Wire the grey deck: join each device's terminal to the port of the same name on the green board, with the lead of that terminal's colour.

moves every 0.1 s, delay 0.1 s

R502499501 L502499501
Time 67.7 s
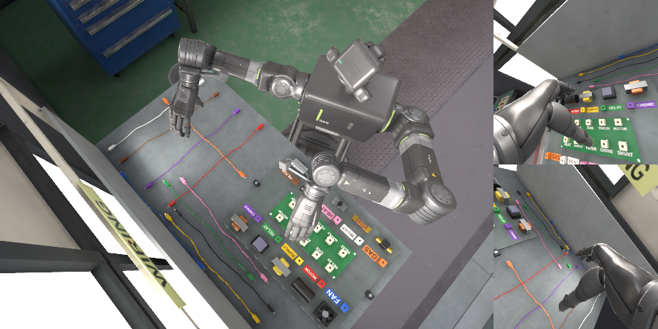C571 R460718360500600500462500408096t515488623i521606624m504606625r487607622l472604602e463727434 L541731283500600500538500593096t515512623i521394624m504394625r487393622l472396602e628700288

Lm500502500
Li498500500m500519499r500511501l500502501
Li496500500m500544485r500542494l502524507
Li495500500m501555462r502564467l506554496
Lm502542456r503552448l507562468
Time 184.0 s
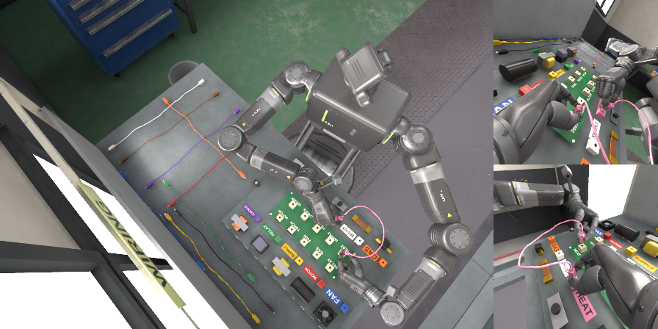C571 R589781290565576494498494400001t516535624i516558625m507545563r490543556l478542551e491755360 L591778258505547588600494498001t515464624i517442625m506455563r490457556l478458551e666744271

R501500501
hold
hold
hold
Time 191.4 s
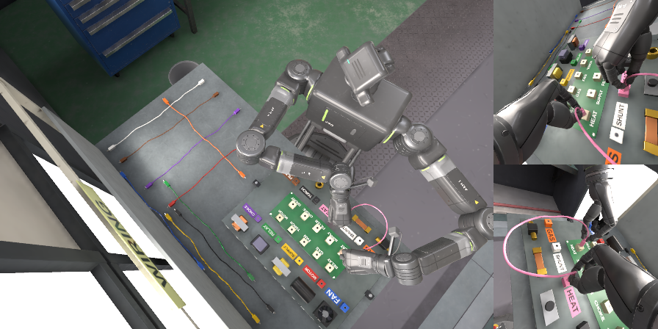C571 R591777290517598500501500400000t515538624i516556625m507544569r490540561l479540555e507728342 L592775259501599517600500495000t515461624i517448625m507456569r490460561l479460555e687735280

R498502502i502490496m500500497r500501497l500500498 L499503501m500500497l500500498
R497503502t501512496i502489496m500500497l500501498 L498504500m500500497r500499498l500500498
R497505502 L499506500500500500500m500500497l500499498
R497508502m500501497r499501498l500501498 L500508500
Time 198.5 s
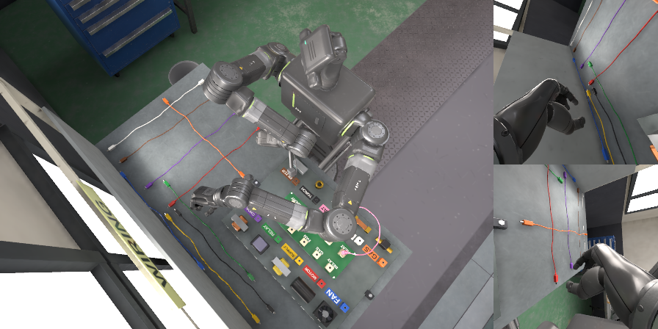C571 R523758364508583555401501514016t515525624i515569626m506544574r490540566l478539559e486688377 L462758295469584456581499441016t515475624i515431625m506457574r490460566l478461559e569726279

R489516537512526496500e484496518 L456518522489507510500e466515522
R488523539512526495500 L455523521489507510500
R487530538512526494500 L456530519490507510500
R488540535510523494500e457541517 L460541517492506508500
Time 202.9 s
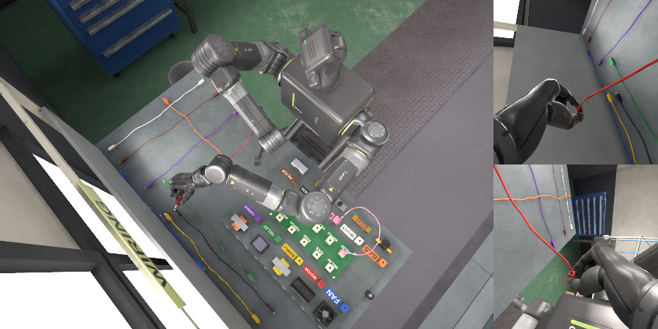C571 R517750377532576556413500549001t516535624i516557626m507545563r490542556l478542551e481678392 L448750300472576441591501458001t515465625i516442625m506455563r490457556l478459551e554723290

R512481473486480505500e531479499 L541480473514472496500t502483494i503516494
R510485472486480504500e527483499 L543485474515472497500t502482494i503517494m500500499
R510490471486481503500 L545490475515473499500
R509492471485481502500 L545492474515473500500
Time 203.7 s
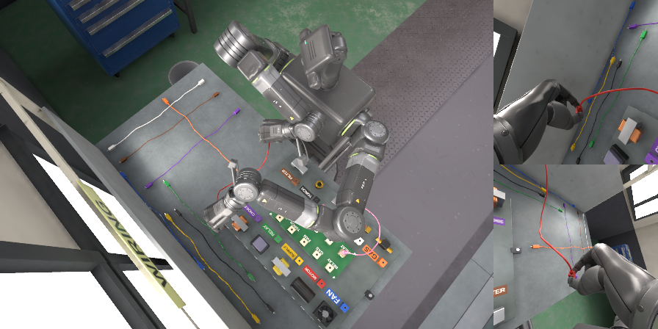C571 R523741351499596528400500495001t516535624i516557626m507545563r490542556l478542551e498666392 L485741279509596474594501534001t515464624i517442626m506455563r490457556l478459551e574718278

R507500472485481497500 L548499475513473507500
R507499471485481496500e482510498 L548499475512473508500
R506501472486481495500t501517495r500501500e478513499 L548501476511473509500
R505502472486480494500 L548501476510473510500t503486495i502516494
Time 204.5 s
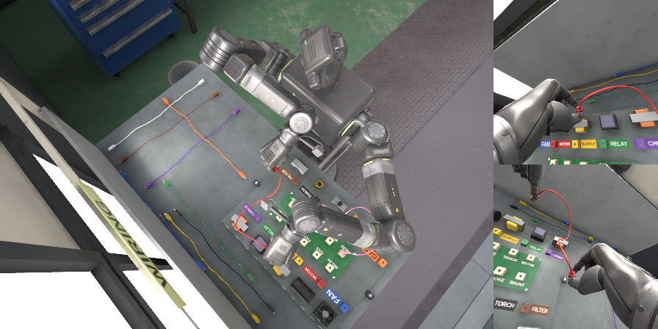C571 R528742325509599489418501442001t515534625i516557626m507545563r490543556l478542551e487673393 L523742258486599506542501591002t515465625i516442626m506455562r490457556l478459551e611725269

R503510470489481489500 L550509478503472513500i501508497e550508510
R503512470490481488500 L550511479502473514500
R503514469491481488500 L550514479500473514500
R503518469493481488500t503517494 L550518479499473513500
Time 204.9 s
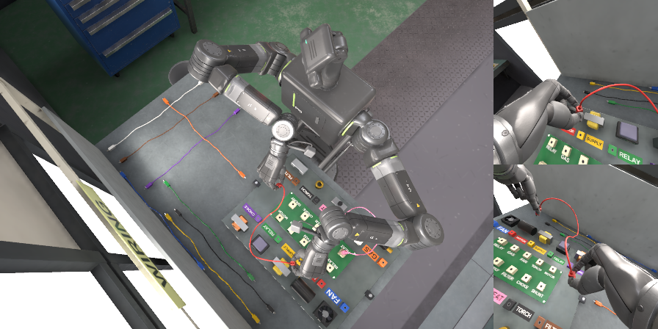C571 R530746312528594480438502422001t515534625i516557626m507545563r490543556l478542551e476684392 L543747248465594501504500600002t516465625i516441626m506455563r490457556l478459551e634729273

R503523467493480487500 L550523479498472513500
R504529467494480486500 L551529479497472514500
R503537470495483487500e489550485 L546537481496476512500
R503545474497487490500 L539545485496481509500
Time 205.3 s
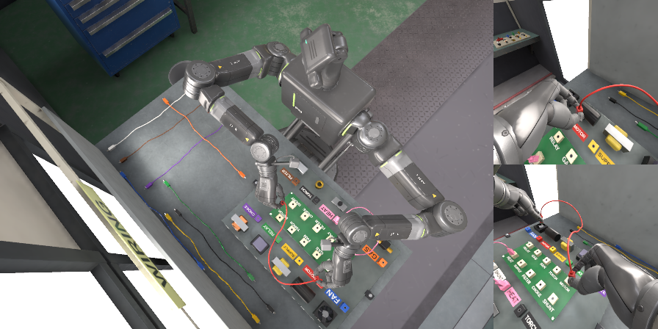C571 R533756298549586483462504407001t515535624i516557626m507545563r490543556l478542551e467702389 L563757238451585482466500594002t516465625i516441626m506455563r490457556l478459551e654731283

R502547483498491493500 L525548491497487505500
R501543493 L512543496
R500532500 L502532501499498501500t501491497i502510497
R501519503 L500519502i501509497
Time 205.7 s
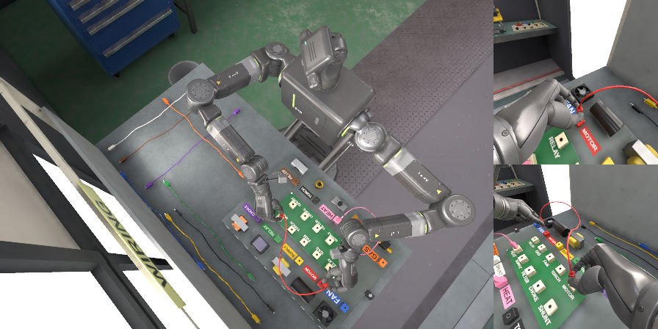C571 R533773291557581487473504404001t515535624i516557626m507545563r490543556l478542551e465719384 L572775233449581471452501588002t516465625i516441626m506455563r490457556l478459551e662731289

R501507502 L500507502500500500500
hold
L500500501
hold
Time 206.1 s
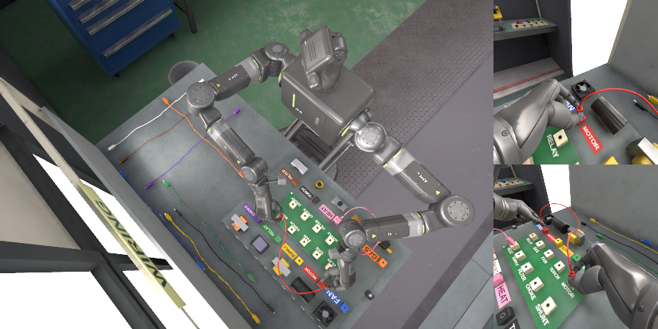C571 R533777291557581487473504404001t515535624i516557626m507545563r490543556l478542551e465722383 L572779234449581471452501587001t516465624i516441626m506455563r490457556l478459551e661731289

hold
hold
hold
L500498501
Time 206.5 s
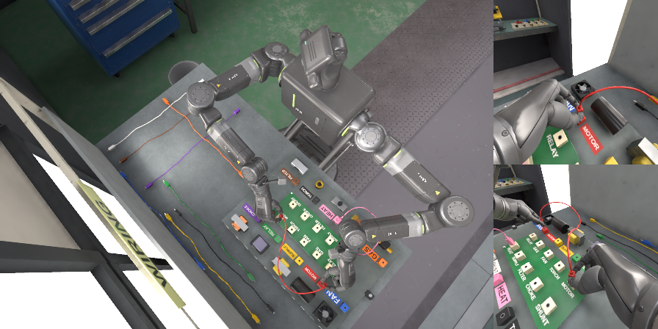C571 R533777291557581487473504404001t515535624i516557626m507545563r490543556l478542551e465722383 L572779233449581471452501587001t516465624i516441626m506455563r490457556l478459551e661731289

hold
hold
hold
R500502503497500500500e499502501 L500501502498500502500
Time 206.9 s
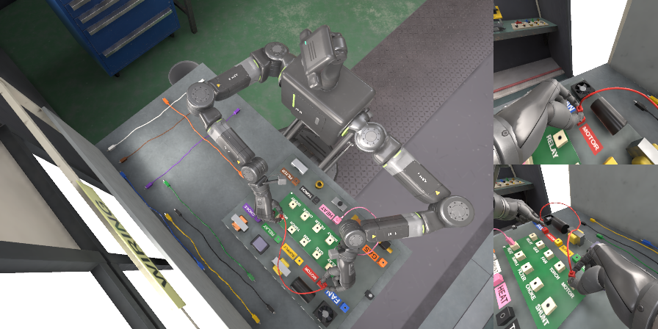C571 R533777291557581487473504404001t515535624i516557626m507545563r490543556l478542551e465722383 L572779233449581471452501587001t516465624i516441626m506455563r490457556l478459551e661731289

R499503504494500501500 L499503503497500503500
R499505505494501501500 L500505503497501503500t500492498
R500506504496503501500 L500506503498503502500
R501507504498509501500 L501506501499509501500
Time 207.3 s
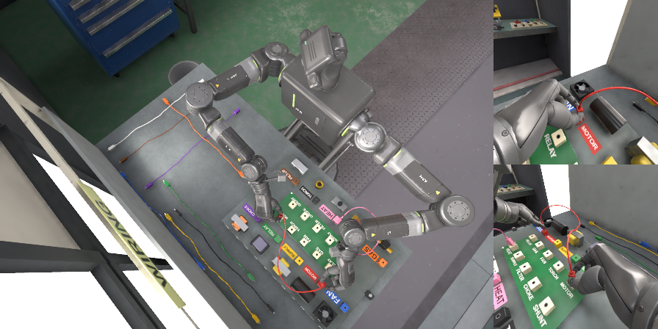C571 R533778292556581481472497404001t515535624i516557626m507545563r490543556l478542551e463725385 L571780234446578469452502588002t515465624i516442626m506455563r490457556l478459551e662731289

R502505503499514500500 L501504499499514501500
R502505503500517500500 L502504498500517500500t500490497
R501505502500518500500 L501504498500518500500t500488496i502511497
R502504503500518500500e508511490 L502503499500518500500t500487495i502512496
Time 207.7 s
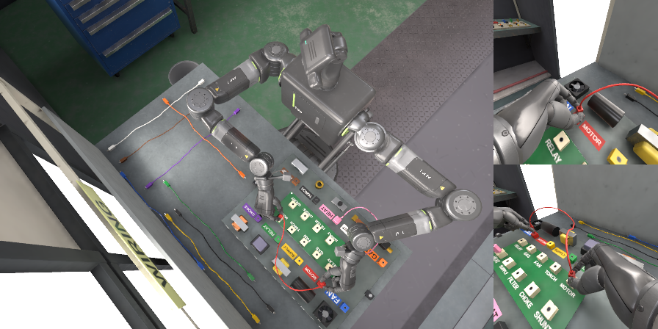C571 R533779292551580470454496411001t516535624i516557626m507545563r490543556l478542551e463732384 L571781233440577479470502595002t516465625i516442625m506455563r490457556l478459551e666728293

R503504503501515500500 L503503500500514500500t500485495i502514495
R502503503501503500500 L502503502501503500500t500485495i502517494m500500499
R500504502501491500500 L499503505501491499500t500483494i503518493
R497504501501484500500 L497503505500484499500
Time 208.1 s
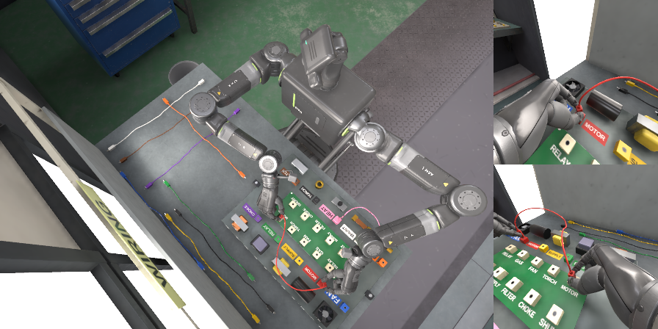C571 R534780292547580463443496418001t516535624i516557626m507545563r490543556l478542551e466735381 L572782233438577487482502598001t516464624i516442626m506455563r490457556l478459551e669726296

R497503500501482501500 L496503504500482500500
R498503499500482500500e497485504 L498503503500482500500t501483494
R500503499500483500500 L499502503500483500500
R501503500500486500500t499517494 L500502503500486500500
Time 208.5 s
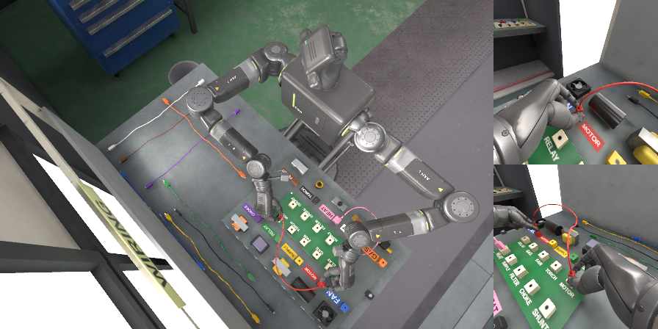C571 R533780292555580476465496407001t517535624i516557626m507545563r490543556l478542551e463731385 L571782234443577472459503591001t515464624i516442626m506455563r490457556l478459551e664729292

R501502501500490500500 L500502503501490500500
hold
hold
L500502502500499499500
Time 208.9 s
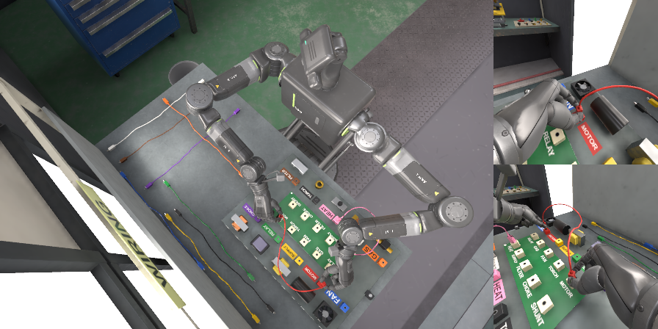C571 R533780292557580482476496403001t516535624i516557626m507545563r490543556l478542551e463726385 L571782234446577466449502586001t515464624i516442626m506455563r490457556l478459551e661732289

hold
hold
R501501502t500513496i503486495 L500500501t501487496i502513496
R500500502t500504499i501495499 L500499502t500496499i501505499
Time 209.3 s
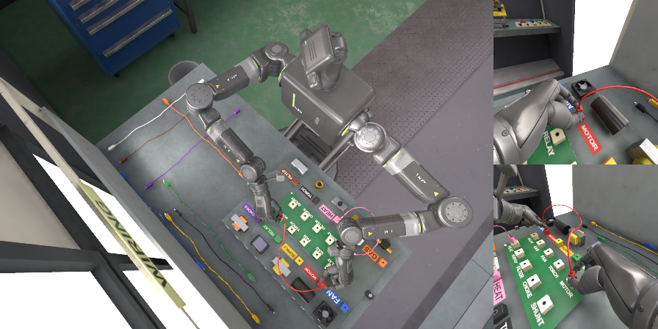C571 R533780292557580482476496403001t516535624i516557626m507545563r490543556l478542551e463726385 L571782234446577466448503586001t515464624i516442626m506455563r490457556l478459551e661732288

Rt500499500i500501500 Lt500501500i500499500
Rt500499500i499501500 Lt500501500
Rt500498500i499502500 Lt500502500i500498500
R501500502500499501500t500498500i499502500 L500499501501500499500t500502500
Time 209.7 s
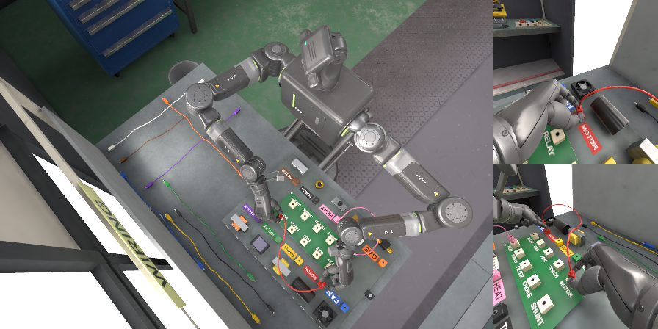C571 R533780292557580482476496403004t516533625i516559626m507545563r490543556l478542551e463725385 L571782234447577466448502586004t515466624i516440626m506455562r490457556l478459551e661732288

R502498502502500505500t500495499i499506499m500500502r500499501l500499501 L499497501503500496500t500504500i499496500m500500502r500501501l500501501
R503496501503500509500t499497500m500501504r500498504l500500503 L499495500505500492500i499496499r500502504l500501504
R504493501505500515500m500499506r500499503l500499504 L498493499509500486500i499497499m500501507r500501503l500501503
R504492501506500519500t499500500i500501500m500497506r500499507l501498506 L497492499513499481500m500501504r500501507l501501506e471506478
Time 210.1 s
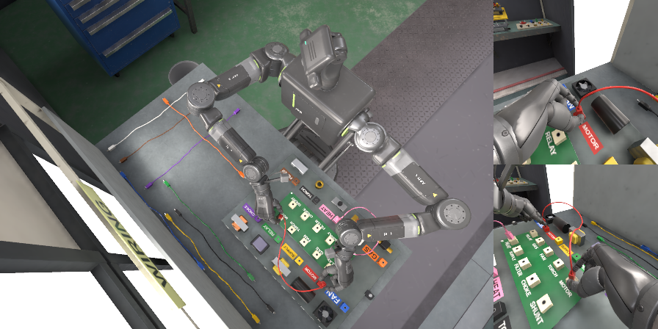C571 R533779292550585485476497403011t516529624i515564625m507545566r490541559l478541553e465722383 L571781234453583470449502586009t515470624i515436625m507455564r490459559l478460554e659733287

R505491501507501521500m500498506r500499505 L496491499514499480500m500501507e464505476
R505492501507501521500m499500505r500499505l500500502 L496490499513500480500m500500505l501501504e465506478
R504494501506500517500r500500502l500500502 L498494500511500484500i500501500m500500505r500500502e470506483
R503496502504500511500r500500502 L499496501507500489500r500500502
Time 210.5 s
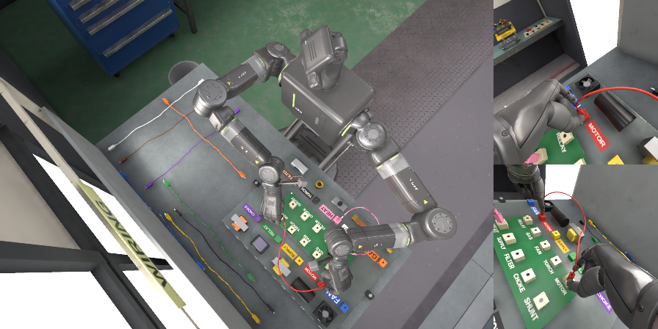C571 R534776292523597494476500403010t515529624i515565625m506543573r490540565l478540558e475708376 L571778233479597487448500586009t515470624i515435625m507457572r490459564l479461559e648735280

R501498502m500500501 L499497501503500495500
Rl501499501 L499498501501500498500
hold
hold
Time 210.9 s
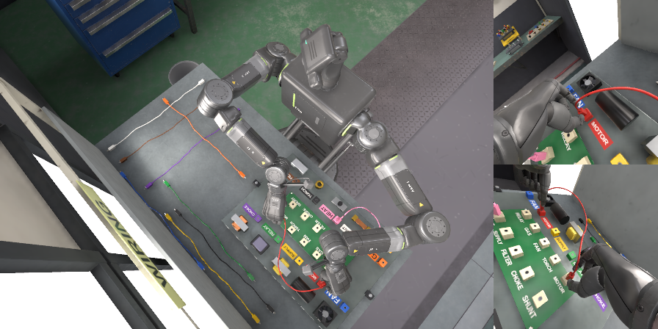C571 R534776292517599497476501403010t515529624i515565625m506543574r490540566l479539560e480704373 L571777233486599492448500586009t515470624i515436625m507456573r490459566l479461559e643735277

Rt500502500i500497500 Lt500497500i500502500
R500500500499500501500t500505500i500495500 L501500502499500501500t500495500i501504500
Ri500495500
R501500500499500500500t500504500i501495500e497508499 Lt500495500i501504500
Rt500504500i501495500e497508499 Lt500496500i500504500
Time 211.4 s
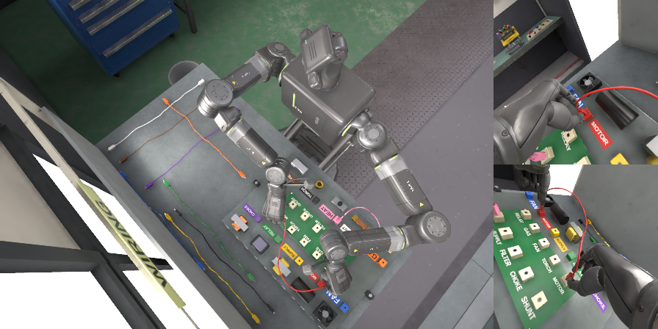C571 R534776292516599496476500403004t515533624i515560626m506543574r490540566l479539560e480704373 L571778234485598491448500586003t515466624i516439625m507456574r490459566l479461559e643735277

Rt500504500i501495500 Lt500496500i500504500
Rt500501500i500498500 Lt500499500i500501500
R500500502t500505498i500495498m500500499r500500499l500500499 Lt501494498i501505498r500500499
Rt500506497i501493497m500500497r500500497l500500497 Lt501493497i501506497m500500497r500500497l500499498
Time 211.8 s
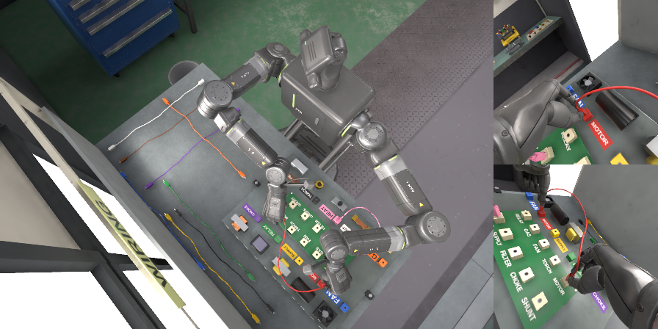C571 R534776291517599496476500403000t515535625i516557626m506543574r490540566l479539560e479705373 L571777234485598491448500586000t515464625i516441626m507456574r490459566l479461559e643736277

Rt500508498i501492498 Lt501492498i501507498l500500497
Ri501493498m500500497r500500497l501500497 Lt500494498m500500497r500500497
Rt500508498i501492497m500500497r500500497l501501497 Lt500493498i501507498m500500497r500500497l500500498
Rt501510497i502491496m500500497 L500501501t500492497i501508497m500500497l501499498
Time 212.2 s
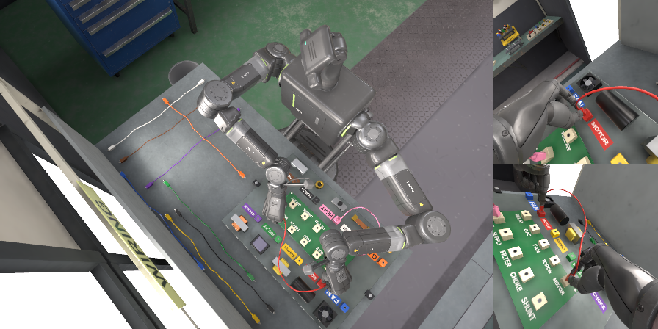C571 R534776292517598496476500403000t515537624i516554625m506544570r490540563l479539557e479705373 L571777234485598491448500586000t516461624i516444625m507456570r491459563l479461556e643736277

R500501502t501511496i502489496m500500497r500500497l500501498 L500502501i501507498m500500497r499500497l501499498
R499502502t501512496m500500497r500500497l500501498 L499503501t500491497i501508497m500500497r499500497l501499498
R499505503t501512496i502488496m500500497l500500498 L499505502t501490497i502509497m500500497l500500498
R499507503 L499508502t501489496i502510496m500500497r500499497l500500498
R499510503m500500497r500501498l500501498 L500510502m500500497l500499498
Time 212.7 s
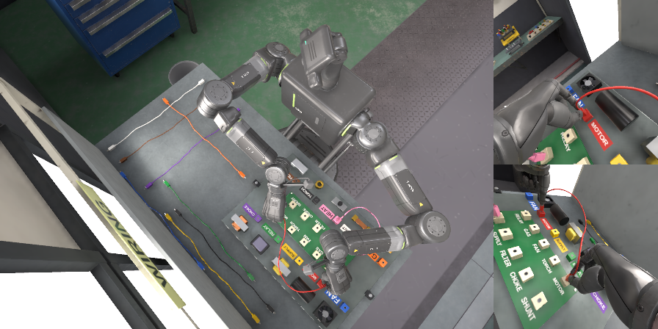C571 R534776292517598495476499403000t516538624i517554625m506544566r490540559l479540553e479705373 L571778233485598490448500585000t515461624i516444625m507456566r490459559l479460553e643736277

R499513502 L500513502m500499498
R499513502 L500514503m500499498r500499499l500499499
R499513503m500501499r500501499l500501499 L500515503
hold
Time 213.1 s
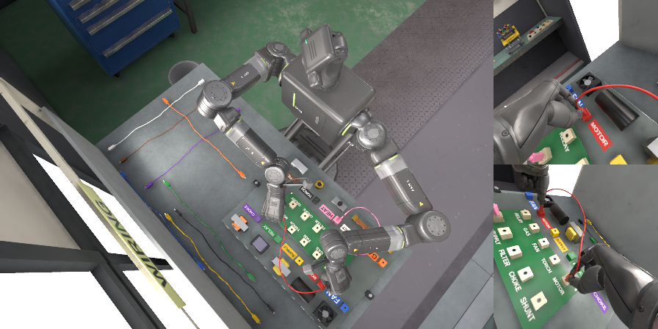C571 R534777292517598494476498403000t516537624i517553625m506544564r490541557l478541551e479706373 L571779233484598490448501585000t516459623i517445624m507455563r490458557l478459552e643736277

L500512502r500499499
Rr499502499
hold
Li501509497
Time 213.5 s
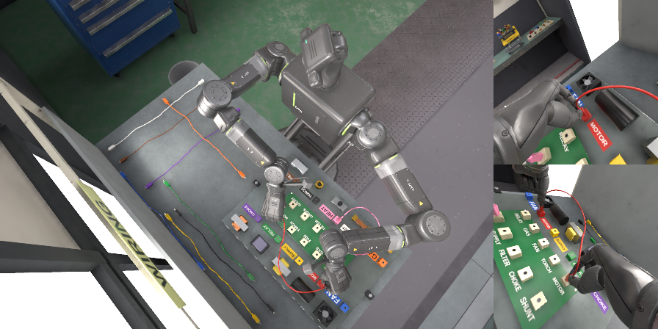C571 R534777292517598494476498403000t516538624i518552625m506545563r490542556l478542551e478707373 L571779233484598489448501585000t516460623i517445624m507455563r490457556l478459551e643736277

R500509502t500506498i500497498m500500502r500499502l500499501 L501509502t500496499i500504499m500500502r500501502l500500501
R500506502t499496500i498508500m500500504r500499504l501498505 L500505502t500507501i499494501m500501504r500501503l501502505
R500503501t499489501i498515501m500498508r501497507l501497506 L501502502t499514501i498488501m499501509r500502508
R500500501t499487501i497517502m500499509r500498508l501498507 L501500502t499515501i498486501m499501506r500501505l501502507
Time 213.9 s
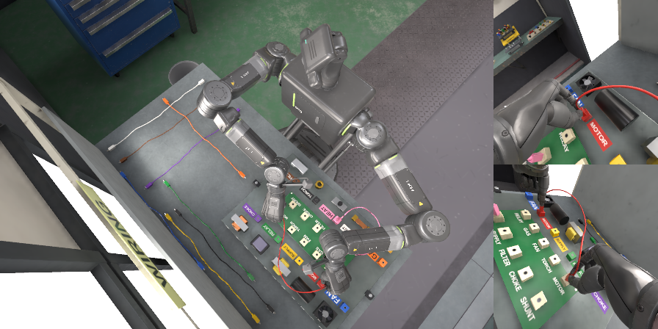C571 R534777292517598495476499403000t516537624i517553624m506545565r490542558l478541552e478707373 L571779233485598490448501585000t516460623i517445624m507455564r490458558l478459553e643736277

Rt499488501i497517502r500499505 L501499502t499512501i498485502
R501496502t500495500i499506500m500500502r500500502l500500502 Lt500505500i499494500m500500502r500500502l500500502
R500493503t500499500i500500499m500500501r500500501l500500501 L501492503t500501500i500499500m500500502l500500501
R497488503t500501500m500500501r500500501 L502487503i500502500m500500502r500500502
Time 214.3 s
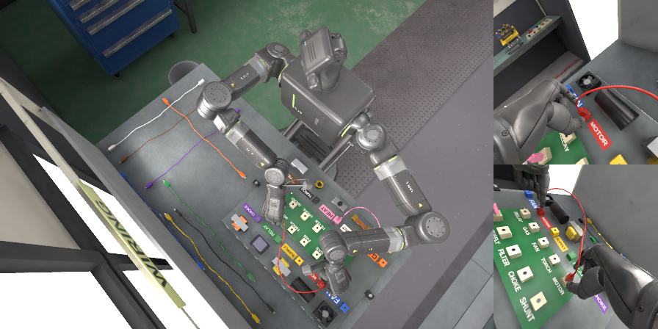C571 R534777291517599496476500403018t515524625i514570626m506544573r490540565l479539559e479706373 L571779233485598491448500586017t514476624i515430625m506456571r490459563l479461559e643736277

R486478505500500501500i500499500 L509476508500501500500m500500502r500500502
R472469508500501502500 L514466513500503499500m500500502
R459466513502503506500e486478526 L506461514502508496500
R451469516503505510500i500499500 L491465511504513493500
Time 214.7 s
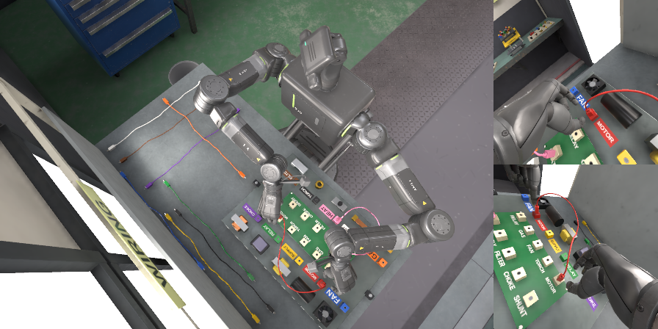C571 R528769293515599496475499403017t515525625i515569625m506543574r490540566l478539559e476702378 L574770236485598491450500586016t515475624i515431625m506457573r490459566l479461560e647734279

R445474517505508513500 L474472506505517490500e468493484
R442482517506509515500 L464480503505520488500
R441488518507510517500 L458486502505522486500
R441492519508510518500e500488511 L455491502504524486500
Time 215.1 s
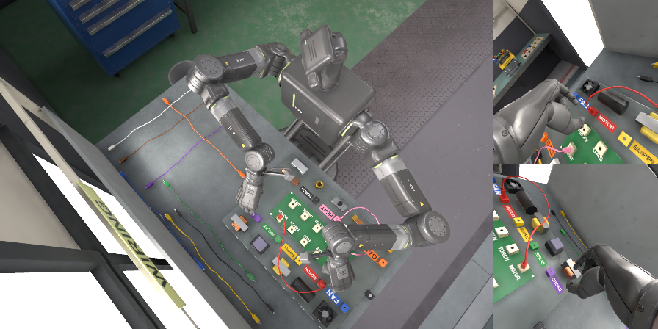C571 R506758300498600501466501406016t515525625i515569625m506543574r490540566l478539559e472692388 L566758239497600499470500595016t515475624i515431625m506457574r490459566l479461560e637731275

R441497519509510518500e502490507 L453496502502524486500
R440499518509510518500e502494503 L451499502500525486500
R440502518509510518500 L451501502499525485500
R440502518510510518500e494511497 L451502502498525485500
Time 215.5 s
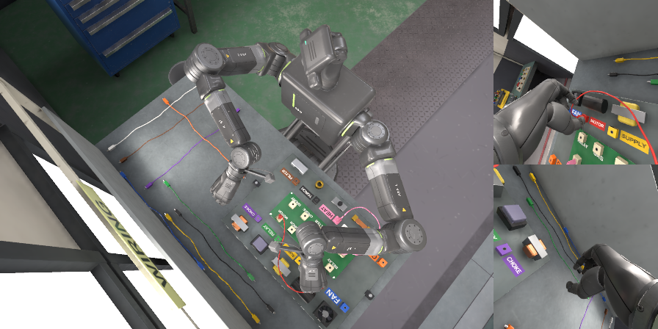C571 R481756308475596515453502412016t515525625i515569625m506543574r490540566l478539559e472687393 L548756239518598501504499600016t515475624i515431625m506457574r490459566l479461560e618728270

R440506519511510518500 L451505502496525486500
R441510518511510517500e492520492 L452508503495524487500
R442515517511510516500e491526489 L454514503494523487500
R442521517511509515500e488534488 L456519504493523488500
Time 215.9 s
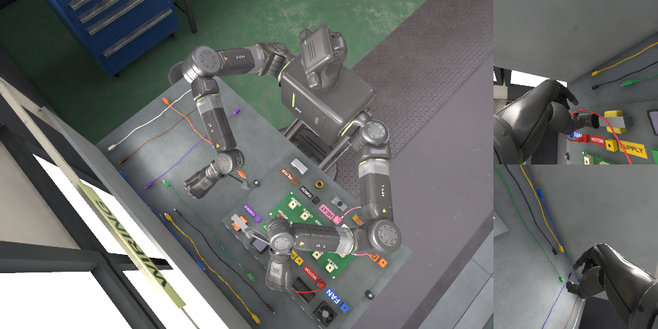C571 R455758316457583534440502420016t515525625i515569625m506543574r490540566l478539559e470691393 L529758239536592487538498593016t515475624i515431625m506457574r490459566l479461560e600727270

R444528517511508514500e488537489 L460526505493522490500
R447533516510508513500e492539486 L465532505493520491500
R457542513508506510500e491545488 L473542504494516493500
R467545510506504507500e493546489 L480545504495511496500
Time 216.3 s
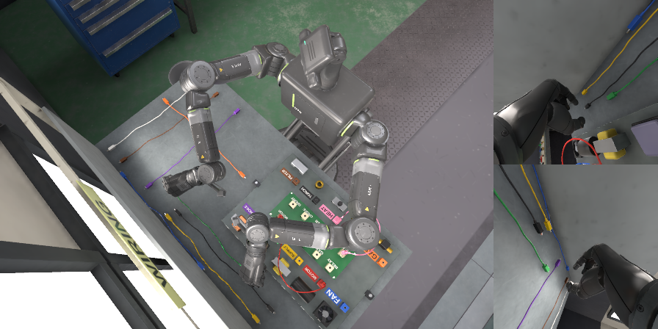C571 R431768323448567552430501428016t515525625i515569625m506543574r490540566l478539559e465704390 L512768240543584466564498577016t515475624i515431625m506457574r490459566l479461560e587729272

R482546507503502504500e494547492 L490545504497506498500
R494538503e498538492 L497538502
R501525502 L501525501
R501512501 L502512501
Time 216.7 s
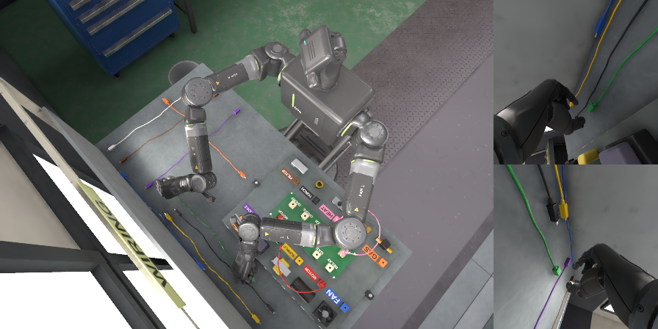C571 R422785326446561558427501432016t515525625i515569625m506543574r490540566l478539559e462720387 L506785240543580458572499570016t515475624i515431625m506457574r490459566l479461560e583737273

R501504501 L501503501
hold
hold
hold
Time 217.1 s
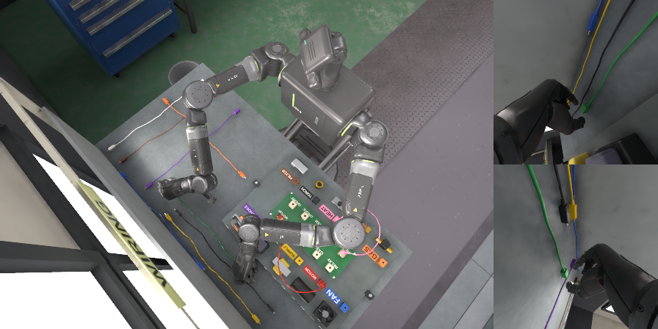C571 R422789326446561558427500431016t515525625i515569625m506543574r490540566l478539559e462722387 L506788240543580458572499570016t515475624i515431625m506457574r490459566l479461560e583739273

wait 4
L502500501
hold
hold
L500499502
R501503501t500506499i500495500 L500502502500500501500t500495500i500505500
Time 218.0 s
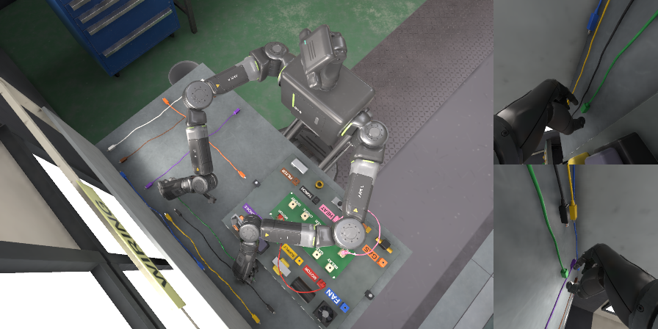C571 R422789326446561558427500431016t515525625i515569625m506543574r490540566l478539559e462722387 L507788240543580458571499570016t515475624i515431625m506457574r490459566l479461560e583739273

R501509502499499499500 L500508502500501502500
R501512502t500506500i500495500 L501512501t500495500i500505500
R501511502t500504500i500495500 L501511501t500496500i500505500
R501507501i500495500 L501506501t500496500i500505500
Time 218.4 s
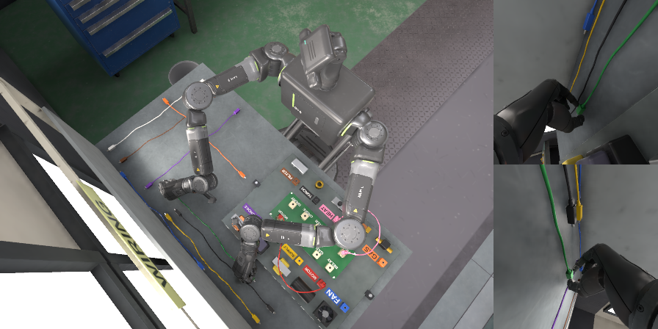C571 R422792326446562557428501431008t515531624i515564625m506543574r490540566l478539559e462724387 L506792240541581457572500569009t515470624i515436626m506457574r490459566l479461560e584740273

Rt500504500i500495500 Lt500496500i500506500
Rt500504500i501495500 Lt500496500i501506500
Rt500504500i501494500 Lt500496500i501506500
Rt501502499i501496499 Lt501497499i501505498
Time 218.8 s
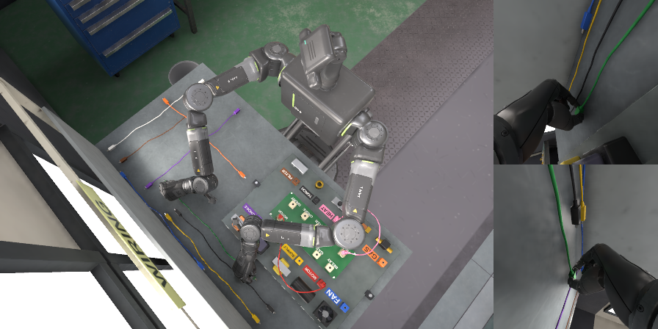C571 R422793326446562557428500431003t515534625i516559626m506544574r490540566l478539559e462725387 L506793240541581457572500569003t515466625i516441626m506457574r490459566l479461560e584741273

Rt501508497i501491496m500500498r500500498l501501499 Lt501491497i502511496m500500498r500500498l500499498
Rt501513495i502486494m500500497r500500497l501500497 Lt502485494i503516493m500500497r500500497l501500497
R501499501t501515495i502485494 Lt501488496i502512496l501500497
R501498501t501512496i502488496m500500497r500500497l501500497 L501499502t501487496i502514495m500500497r500500497l501500497
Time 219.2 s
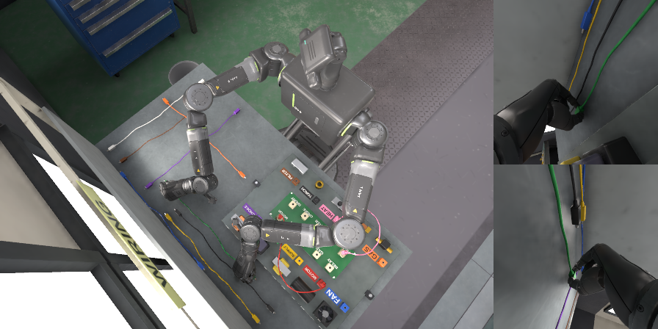C571 R422794326446562557428500431001t515535624i516558625m506544572r490540564l479539558e462725387 L506793240541581457572500569001t515465624i516442626m506456572r490459564l479461557e584741273

Rt501506498i501493498m500500497r500500497 Lt501486495i502515494m500500497r500500497
Rm500500497l501501498 Lt501487496i502514495m500500497l500500498
Rm500500497r500500497l500500498 Lt501493498i501508497m500500497r500500497l500500498
Rt501507498m500500497l500500498 Li501507498m500500497l500500498
Lm500500497r499499497l500499498
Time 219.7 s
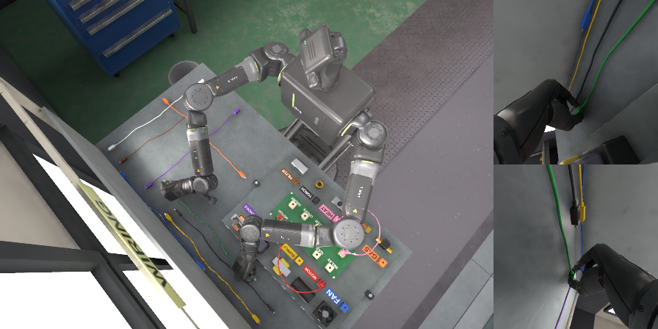C571 R422793326446562557428501431002t515534624i516558625m507544568r490540560l479540555e462725387 L506793241541581457572500569001t515465624i516443625m506456568r491460560l479461554e584741273

R501499502m500500497r500501498l500501498 L500498501m500500497
R501494502 L500494501t501493498l500499499
R501486501 L500486501
R502469500m500501499r499501499l500501499 L499469503m500499499r500498499l500499499e495485500
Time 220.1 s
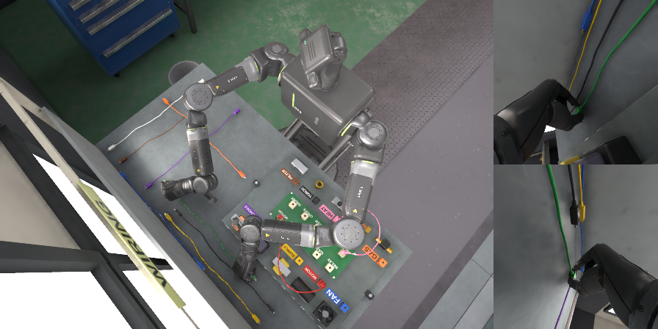C571 R422793326446562557428501431002t515534624i516558625m507544565r490540558l479540552e462724387 L506792241541581458572500569002t515466624i516442626m506456565r490459558l479460552e584741273

R504453498 L498453504e494477500
R506440496498500499500 L496440506501500502500e493473500
R509435495497501497500r500502500e506469502 L494435508504501503500e494474501
R512433493493503493500e507469503 L493433510507502506500e496474502
